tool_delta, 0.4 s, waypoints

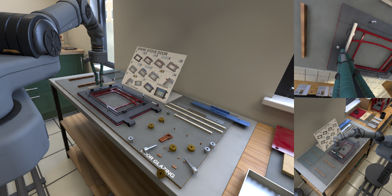R -271 320 842, 0 100 0, 96 0 27, 14. Base. Camera 385, 3 43 90, 100 -7 0

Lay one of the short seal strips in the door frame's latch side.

R500501505500501500486 B500500500
